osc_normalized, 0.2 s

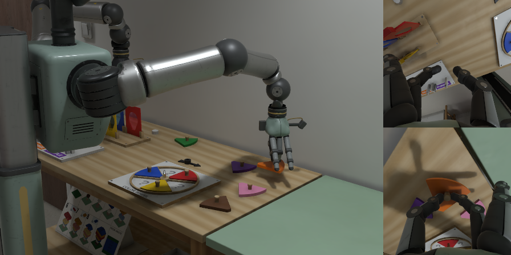R 681 -168 70, 0 0 -100, -38 -93 0, 11, tips 0 -15 145, 23 94 137, 0 14 147, -23 94 137. L 362 339 215, -1 -1 -100, -28 -96 1, 23, tips 0 21 145, 23 -98 134, 0 -19 146, -23 -101 131. Base. Camera -364 -1404 664, 48 82 -29, 86 -51 0

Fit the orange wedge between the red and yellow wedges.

[-0.265, 0.059, 0.100, -0.003, -0.004, -0.126, 1.00, 0.000, 0.000, 0.000, 0.000, 0.011, -0.002, 0.000, 0.000, 0.000, 0.000, 0.011, -0.002, -0.003, -0.002, 0.002, 0.000, 0.000, 0.000, 0.63, 0.000, 0.000, 0.000, 0.000, 0.000, 0.000, 0.000, 0.000, 0.000, 0.000, 0.000, 0.000, 0.000, 0.000, 0.000]
